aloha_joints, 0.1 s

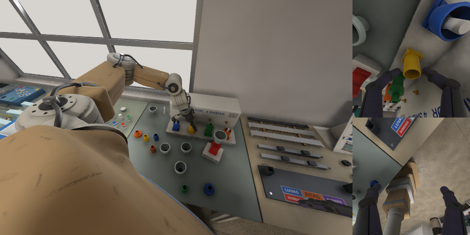R joints 136 18 -136 115 -44 33 -73, 337 -196 236, -10 2 -100, -27 -96 0, 126, tips 0 -74 146, 0 74 147. L joints 85 56 -105 101 -50 -13 16, 453 331 77, 34 -16 -93, 42 91 0, 47, tips 0 33 146, 0 -31 146. Torso joints 560. Base. Head 48 45. Camera 73 61 611, 47 52 -72, 74 -67 0
[1.491, 0.975, -1.838, 1.758, -0.872, -0.233, 0.275, 0.37, 0.000, 0.033, 0.146, 0.000, -0.031, 0.146, 2.382, 0.307, -2.381, 2.015, -0.771, 0.577, -1.274, 1.00, 0.000, -0.074, 0.146, 0.000, 0.074, 0.147, 0.560, 0.000, 0.000, 0.000, 0.830, 0.794]

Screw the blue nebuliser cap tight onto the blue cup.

[1.502, 0.978, -1.833, 1.765, -0.885, -0.229, 0.282, 0.37, 0.000, 0.033, 0.146, 0.000, -0.032, 0.146, 2.382, 0.307, -2.381, 2.016, -0.771, 0.577, -1.274, 1.00, 0.000, -0.074, 0.146, 0.000, 0.074, 0.147, 0.560, 0.000, 0.000, 0.000, 0.829, 0.794]
